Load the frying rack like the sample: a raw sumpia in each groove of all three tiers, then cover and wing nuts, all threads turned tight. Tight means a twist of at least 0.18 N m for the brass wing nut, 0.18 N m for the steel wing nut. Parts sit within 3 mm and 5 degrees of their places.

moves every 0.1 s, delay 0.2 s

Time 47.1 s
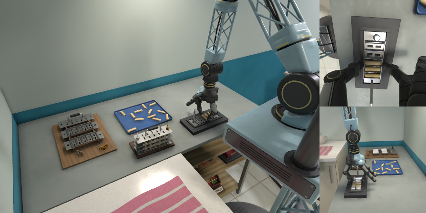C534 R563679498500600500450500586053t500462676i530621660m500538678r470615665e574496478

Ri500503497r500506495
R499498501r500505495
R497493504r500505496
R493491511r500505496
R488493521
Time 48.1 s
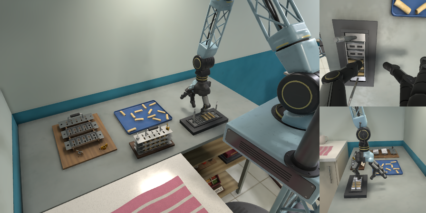C534 R551675512500600499454501589057t500459676i530624657m500540678r470625657e571498478

R443501508501519500500
R442502505501521500500
R442502504501522500500
R442501503501521500500
R444501504501520501500
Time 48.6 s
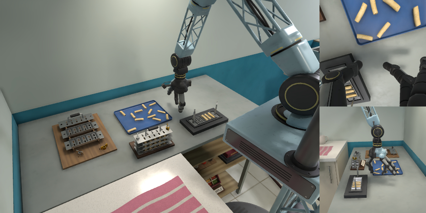C534 R521676517501600499490501599057t500459676i530624657m500540678r470625657e550506470

R448502504501519501500
R454502503501517500500
R461502502501514500500
R468502502501511501500
R475503503501509501500
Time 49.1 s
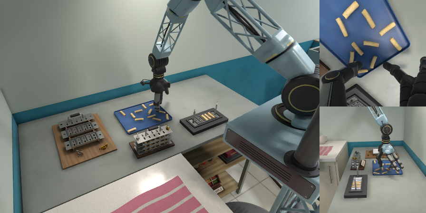C534 R495677518501600499523500597057t500459676i530624657m500540678r470625657e534516462

R481505502501507501500
R488506500500504500500
R495506500500502500500
R498504501
hold
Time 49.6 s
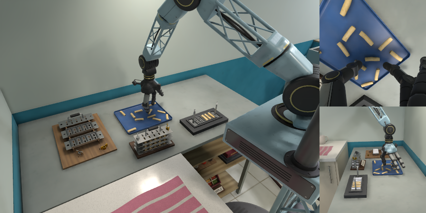C534 R486680519501600500534500594057t500459676i530624657m500540678r470625657e528522460

hold
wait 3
R499504500
R499508501
R499511501
R500511500
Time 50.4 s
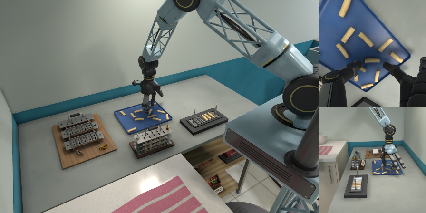C534 R485681519500600500534500594057t500459676i530624657m500540678r470625657e527523460

R500508500
R500505500
hold
hold
hold
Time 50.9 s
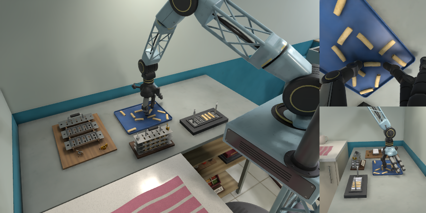C534 R485686519501600500534500594057t500459676i530624657m500540678r470625657e526526461

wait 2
Rt500503500m500496500
Rt500505500m500495500
Rm500495500
Rt500505500m500494500
Rt500505500
Rt500501500i500499501m500498499r500498501
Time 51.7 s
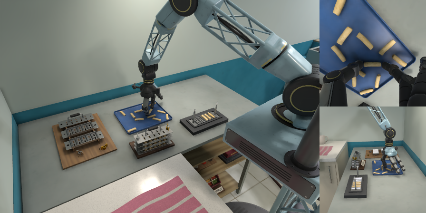C534 R485686519500600500534500594047t500464676i530624657m500534679r470625657e526526461

R500498500i500497503m500498499r500497502
R500493500i500496504r500496503
R503485500500499500500r500497503
R507477499500497500500t500502500i500499501m500498500
R515475498500494500500r500498502
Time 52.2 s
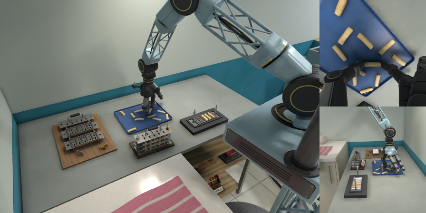C534 R485683519500600500534500594047t500463676i530621660m500534678r470621660e527523461

R525478497500491500500
R536485496500487500500m500497500
R545491496499484500500
R552496495499482500500
R555498494499481500500m500498499
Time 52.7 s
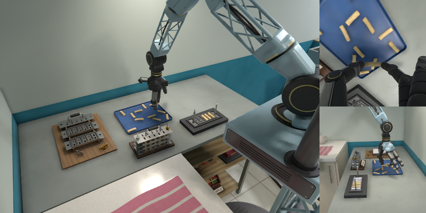C534 R500673517500600501514499599046t500464676i530621660m500533678r470619662e539510462

R555498493499480499500
R555498494499480499500
R555498493499480500500
R556498492499481500500
R552498488499483499500
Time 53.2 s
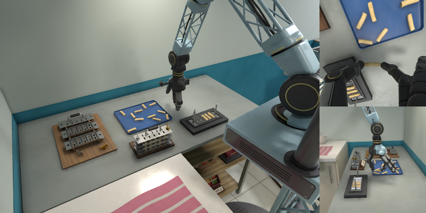C534 R530672514500600500477499597046t500464676i530621660m500533678r470619662e558500470

R545499482500486499500
R536499476500491500500
R528500470499496500500
R520503470499499499500
R514508473
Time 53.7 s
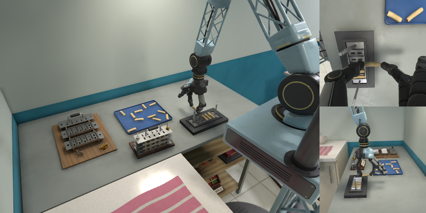C534 R552671504499600500456499590046t500464676i530621660m500533678r470619662e572493472

R510512480
R506514489
R502513495500500500500
R500509499
R500505499
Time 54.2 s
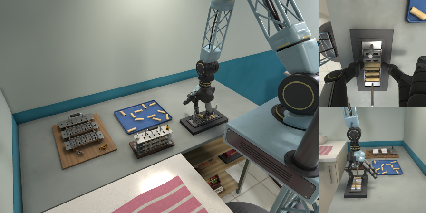C534 R557677495500600500456500590045t500464676i530621660m500533678r470619662e570495474

hold
R500500500
hold
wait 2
Rt500501500m500499500
Rt500499500m500500501
